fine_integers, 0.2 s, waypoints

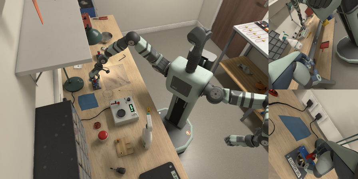R 415 -579 57, -1 0 -100, 93 -36 0, 9, tips 18 25 90, 14 55 93, 6 38 59, -9 35 53. L 249 429 115, -1 0 -100, -34 94 0, 6, tips 14 -26 90, 15 -53 92, 5 -36 63, -9 -34 56. Base. Camera 924 238 1115, -48 -39 -79, -65 76 2
41487,-57851,5664,-25926,-17696,75,903,1760,2473,9010,1429,5514,9267,564,3759,5857,-861,3479,5262,24906,42908,11500,5379,-30895,37,630,1436,-2574,9015,1485,-5298,9165,549,-3630,6253,-873,-3351,5577,0,0,0

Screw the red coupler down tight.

41508,-57811,5743,-25848,-17875,65,746,433,2593,9011,2652,5273,9219,565,3761,5791,-861,3478,5272,24904,42867,11519,5479,-30920,3,581,1398,-2574,9042,1436,-5270,9156,548,-3633,6196,-875,-3351,5587,-12,5,0
